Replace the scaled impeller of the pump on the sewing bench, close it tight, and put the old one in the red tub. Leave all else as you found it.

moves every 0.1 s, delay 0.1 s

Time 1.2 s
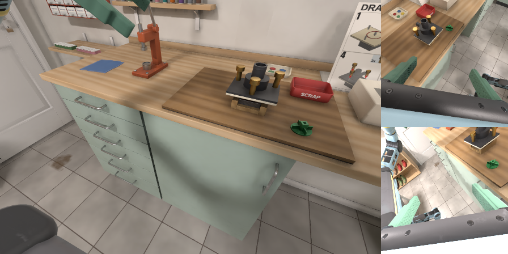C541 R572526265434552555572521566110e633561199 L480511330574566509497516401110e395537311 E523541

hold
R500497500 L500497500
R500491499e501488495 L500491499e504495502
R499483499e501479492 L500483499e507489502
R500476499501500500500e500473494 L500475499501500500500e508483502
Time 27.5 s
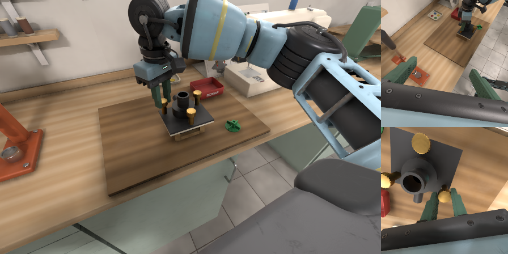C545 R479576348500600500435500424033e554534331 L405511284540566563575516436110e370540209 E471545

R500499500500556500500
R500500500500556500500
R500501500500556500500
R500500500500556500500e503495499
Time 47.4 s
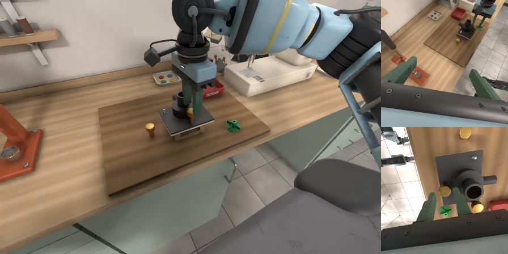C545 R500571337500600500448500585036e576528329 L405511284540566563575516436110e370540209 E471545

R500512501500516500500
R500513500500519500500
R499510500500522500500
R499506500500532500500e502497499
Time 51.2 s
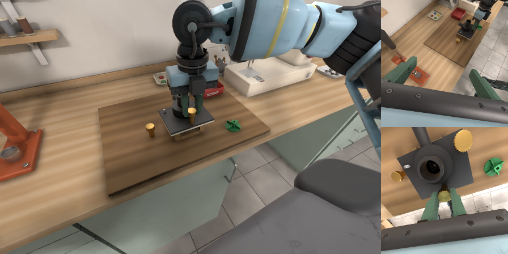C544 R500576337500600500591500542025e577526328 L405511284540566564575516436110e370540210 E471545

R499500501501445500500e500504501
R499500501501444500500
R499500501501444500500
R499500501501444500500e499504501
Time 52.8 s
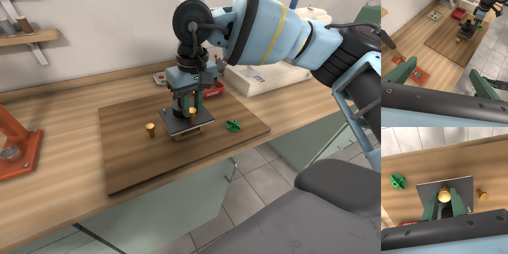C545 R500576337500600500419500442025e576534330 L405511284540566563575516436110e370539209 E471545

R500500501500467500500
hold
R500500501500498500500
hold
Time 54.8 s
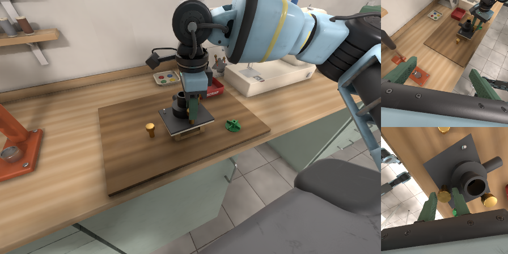C545 R500576337500600500493500600033e577529329 L405511284540566563575516436110e370540209 E471545

R500500499499555500500e502493498
R500499500500555501500
R500499500500556500500
R500500500500556500500
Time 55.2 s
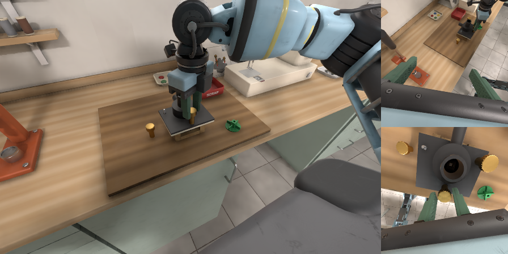C545 R500576337500600500569500572033e577526328 L405511284540566563575516436110e370539209 E471545

R500501500500556500500
R500500500500556500500e500492498
R500500500500556500500
R499500500500556500500
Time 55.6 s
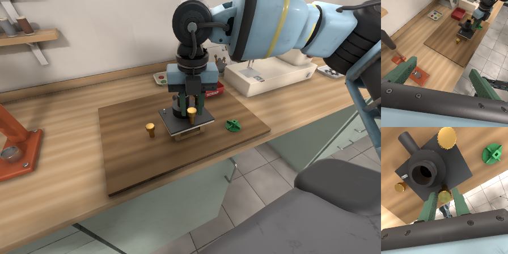C545 R500576337500600500599500487033e577524327 L405511284540566563575516436110e370540209 E471545

R500500500500556500500
R500499500500556501500
R500500500500552501500e501491497
R500500500499532500500
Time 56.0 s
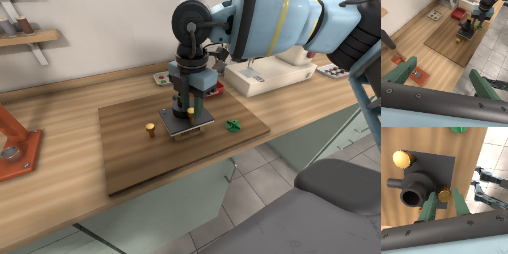C545 R500576337500600501565501424033e577522327 L405511284540566563575516436110e370540209 E471545

R500500499499508500488
R500500500500479500500
R500500500501456500500
R500500500501446500500
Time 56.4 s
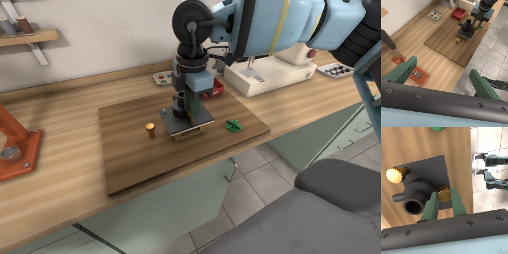C545 R500576337500600500560500420025e577522327 L405511284540566563575516436110e370539209 E471545

R500500500500444500500
R500500501500444500495e500504501
R500500501501444500500
R500500501501444500500
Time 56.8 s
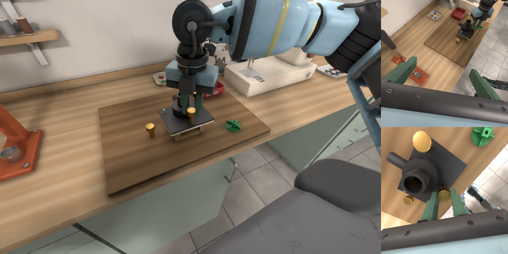C545 R500576337500600500598500480025e577524327 L405511284540566563575516436110e370539209 E471545

R499500501501444500500
R499500501500444500500e499503501
R499500501500444500500
R499500501501444500500
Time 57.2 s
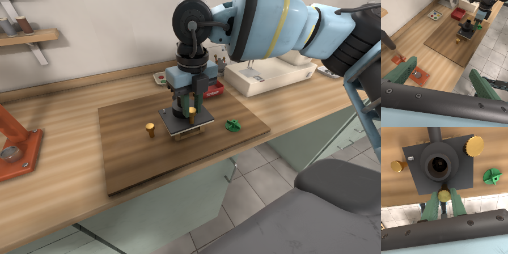C545 R500575337500600500580500560025e577526328 L405510284540566563575516436110e370539210 E471545

R499500501501444500500
R499500500501444500500e499504501
R499500500500444500500
R499500500500444500500
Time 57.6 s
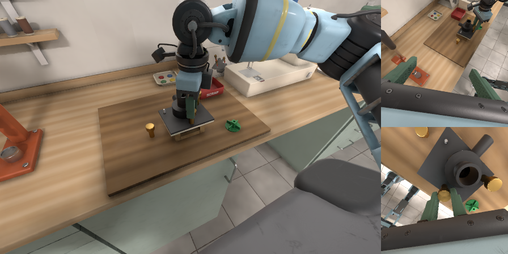C545 R500575337500600500500500600025e577529329 L405511284540566563575516436110e370539209 E471545

R499500500500444500500e499503501
R499500500500444500500
R499500500500444500500
R499500499500444500500e500504502
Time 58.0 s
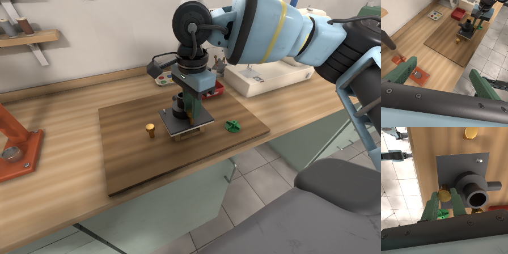C545 R500576338500600500426500567025e576532329 L405511284540566563575516436110e370540209 E471545

R499500499500444500500
R499500499500444500500
R500500499500444500500e500501501
R500500499500444500500
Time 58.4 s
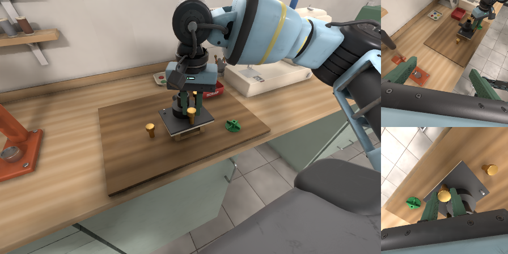C545 R500576337500600500401500490025e576533329 L405511284540566563575516436110e370540209 E471545

R500500499500444500500
R500500499500444500500
R500500499500448500500e501501500
R500500500500467500500
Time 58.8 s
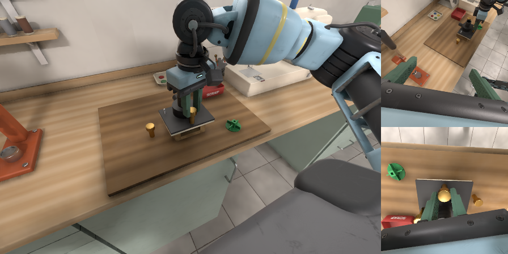C545 R500575337500600500433500426025e576534330 L405510284540566564575516436110e370539209 E471545

R501500500500488500500
hold
hold
R501500500500523500515
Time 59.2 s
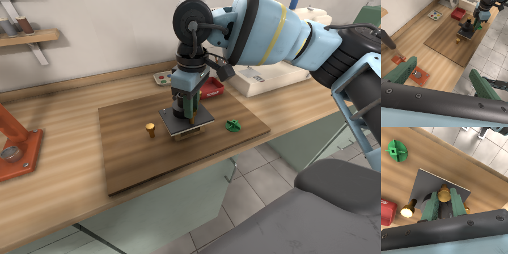C545 R500576337500600500457500410025e576534330 L405511284540566563575516436110e370540209 E471545

R501500500500546500508
R500500500500556500500
R500500500500557500500
R500500500500556500500e501493500
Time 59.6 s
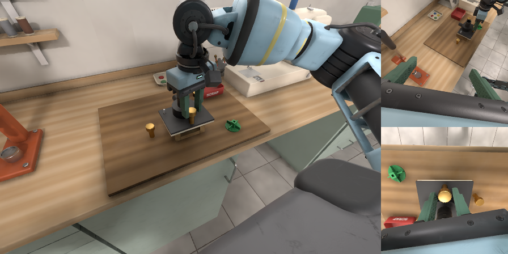C545 R500576337500600500417500445033e576534330 L405511284540566563575516436110e370540209 E471545

R500500500500556500500
R500500500500556501500
R500500500500556501500
R500500500499556500500e500496499
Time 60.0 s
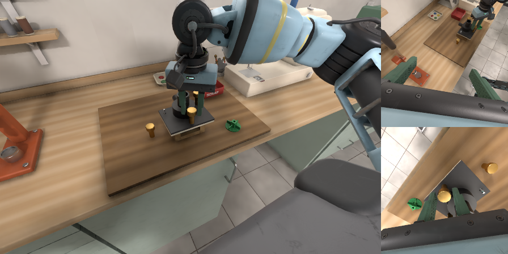C545 R500575337500600501403500525033e576532329 L405511284540566563575516436110e370539209 E471545

R499500500499556500500
R499500500500556500500
R500500500500556500500e500495499
R500500500500556500500
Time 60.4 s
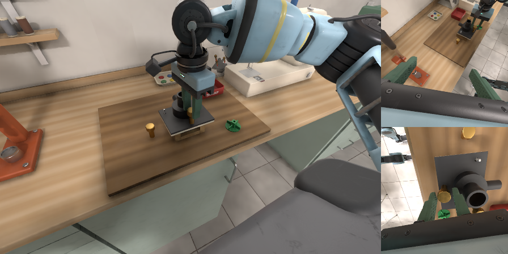C545 R500576337500600500454500589033e576530329 L405511284540566563575516436110e370539209 E471545

R500500500500555500500
R500500499500555500500e501492498
R500499500500556501500
R500500500500556500500
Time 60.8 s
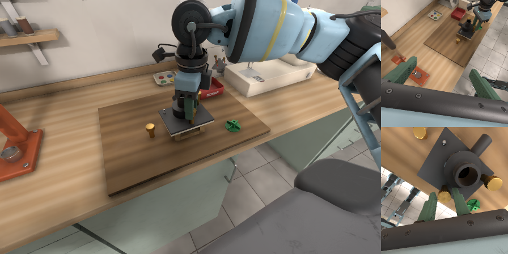C545 R500575337500600500544500590033e577527328 L405511284540566563575516436110e370539209 E471545

R500500500500556500500
R500500500500556500500
R500500500500556500500e502493498
R500500500500556500500
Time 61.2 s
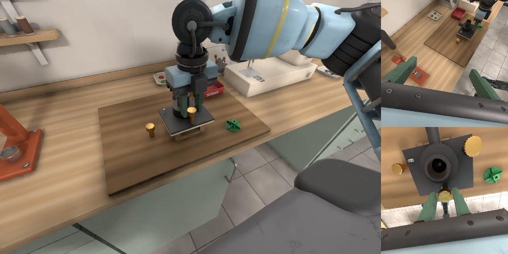C545 R500575337500600500593500538033e577526328 L405510284540566563575516436110e370539209 E471545

R500500500500556500500
R500500500500556500500
R500500500500555500500e500493498
R500500500500555500500
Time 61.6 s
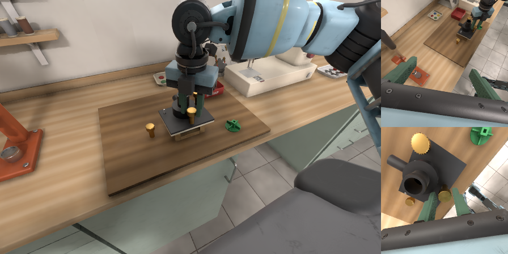C545 R500576337500600500590500457033e577524327 L405511284540566563575516436110e370540209 E471545

R500500499500552500500
R499500500499533501500
R500500500500508500488
R501500500500479500500e500500500
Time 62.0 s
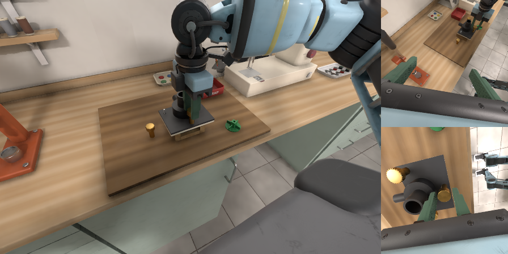C545 R500576337500600500541500409032e577521327 L405511284540566563575516436110e370539209 E471545

R500500500500456500500
R500500500500446500500
R500500501500444500495e501504501
R500500501500444500500
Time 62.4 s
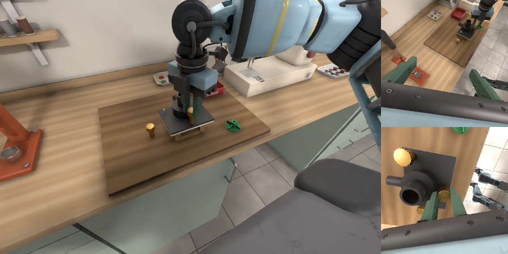C545 R500576337500600500582500442025e577523327 L405511284540566563575516436110e370540209 E471545

R500500501501444500500
R499500501501444500500
R499500501501444500500
R499500501500444500500e500504501
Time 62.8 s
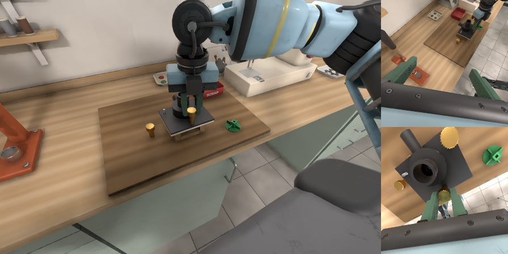C545 R500576337500600500598500522025e577526328 L405511284540566563575516436110e370540210 E471545

R499500501500444500500
R499500501501444500500
R499500501501444500500e498503501
R498500501500444500500
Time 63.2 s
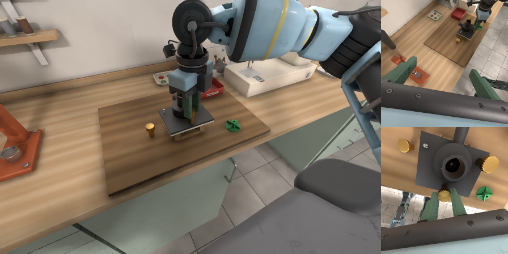C545 R500576337500600500549500587025e577528329 L405511284540566563575516436110e370540209 E471545

R498500500500444500500
R498500500500444501500
R499500500500444501500e501502500
R499500500500444501500
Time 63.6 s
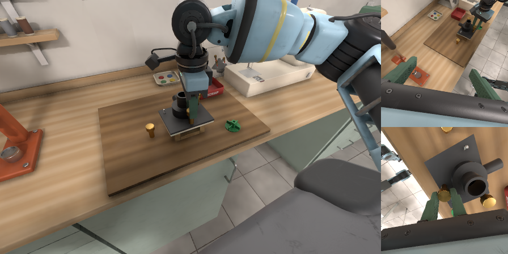C545 R500576337501600500469500595025e576530329 L405511284540566563575516436110e370540209 E471545

R499500500500444500500
R499500500500444500500
R499500500500444500500e500503501
R499500500500444500500
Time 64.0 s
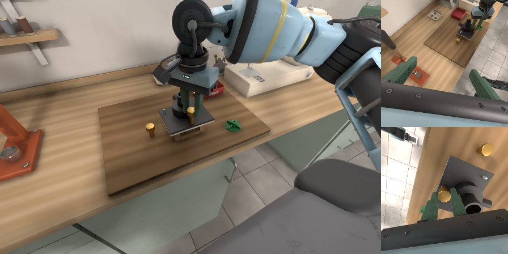C545 R500575337500600500405500531025e576532329 L405510284540566563575516436110e370539209 E471545

R500500500500444500500
R500500499500444500500
R500500500500444500500e501501500
R500500500500444500500
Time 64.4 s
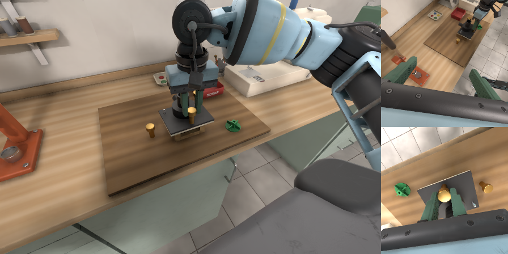C545 R500575337500600500408500460025e576534330 L405511284540566563575516436110e370540209 E471545

R500500500500448500500
R500500500500467500500
hold
R501500500
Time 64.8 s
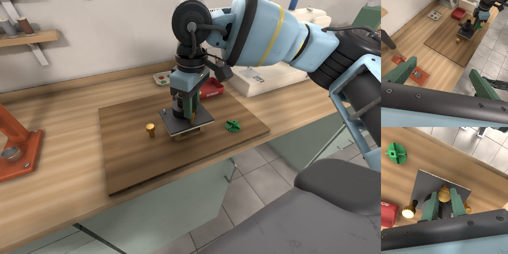C545 R500576337500600500457500410025e575535330 L405511284540566563575516436110e370540209 E471545

hold
R501500500500504500514
R501500500500523500508
R500500500500544500500
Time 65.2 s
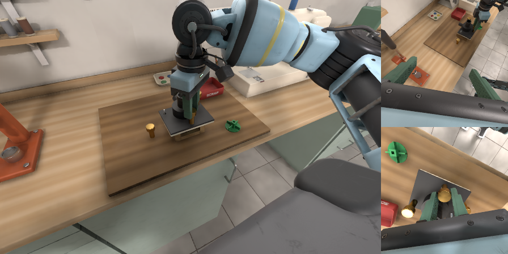C545 R500576337500600500451500413035e576535330 L405511284540566563575516436110e370540209 E471545

R500500500500554500500e502493499
R500500500500555500500
R500499500500556501500
R499499500500556501500
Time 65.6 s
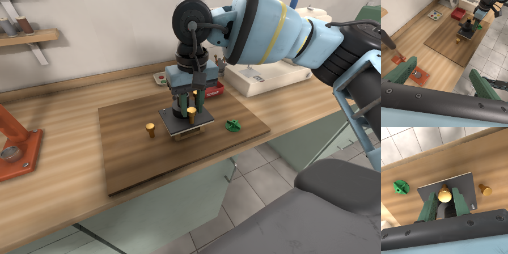C545 R500575337500600500404500473033e576533330 L405511284540566563575516436110e370540209 E471545

R500500500500556500500
R500500500500556500500e500495500
R500500500500556500500
R500500500500556500500e501493498
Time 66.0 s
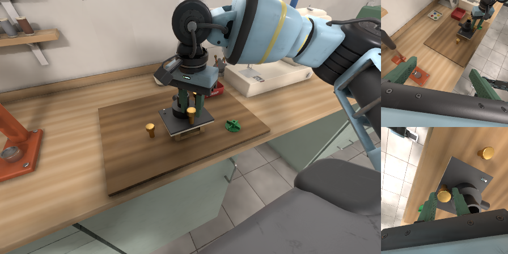C545 R500576337500600501415500553033e576532329 L405511284540566563575516436110e370540209 E471545

R500501500500556501500
R500500500500556501500
R500499500500556500500
R500500500499556500500e500495499
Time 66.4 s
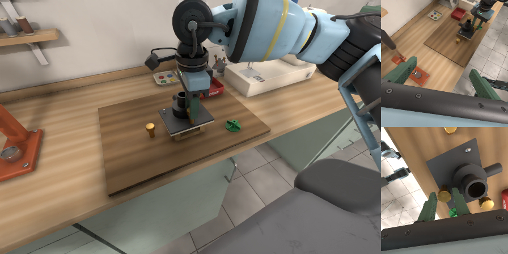C545 R500575337500600501483499599033e577529329 L405511284540566564575516436110e370539209 E471545

R500500500500555500500
R500500500500556501500
R500501499500556500500e502493498
R500500500500556500500
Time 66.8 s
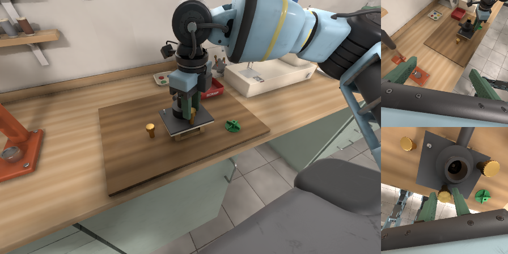C545 R500576337500600500562500579033e577528329 L405511284540566563575516436110e370540209 E471545

R499499500500556500500
R499499500500556500500
R500500500500555500500
R500500500500555501500e501493498
